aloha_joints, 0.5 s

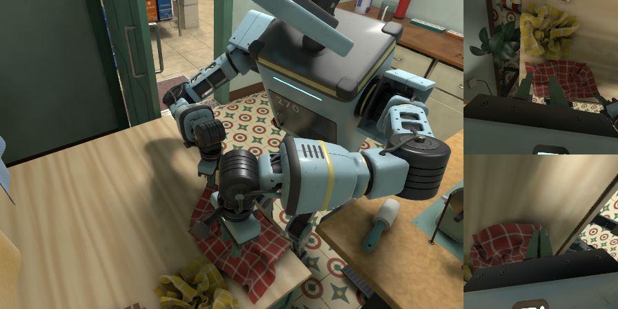R joints 78 30 -65 117 60 -105 137, 409 -107 213, 0 2 -100, -89 -46 -1, 2. L joints 134 26 -105 74 105 -85 30, 610 175 394, 3 0 -100, -26 -96 0, 33. Torso joints 389. Base. Camera 875 403 974, -54 -50 -68, -70 71 4
[2.344, 0.460, -1.835, 1.292, 1.834, -1.491, 0.526, 0.30, 1.363, 0.520, -1.133, 2.043, 1.049, -1.837, 2.399, 0.02, 0.389, 0.000, 0.000, 0.000]

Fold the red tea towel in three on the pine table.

[2.343, 0.460, -1.835, 1.292, 1.834, -1.490, 0.526, 0.30, 1.419, 0.622, -1.192, 2.080, 1.107, -1.782, 2.281, 0.00, 0.389, 0.000, 0.000, 0.000]
